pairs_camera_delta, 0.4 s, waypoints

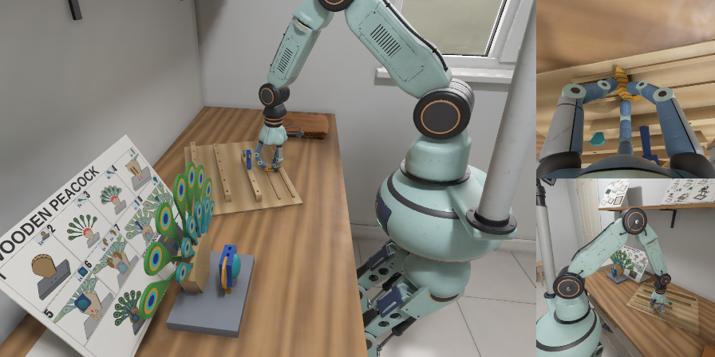R 14 -50 1157, -2 85 53, -45 46 -76, 23, tips 0 -22 145, 9 5 146, -23 13 146. Base. Camera 595, 2 -85 -52

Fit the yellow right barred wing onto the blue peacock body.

position x=+0 y=-9 z=-6 rotation rx=-0.1 ry=+0.0 rz=+0.0 grip=-15 thumb thumb_x=+0 thumb_y=+1 thumb_z=+0 index index_x=-5 index_y=-3 index_z=-3 middle middle_x=+4 middle_y=-2 middle_z=-1
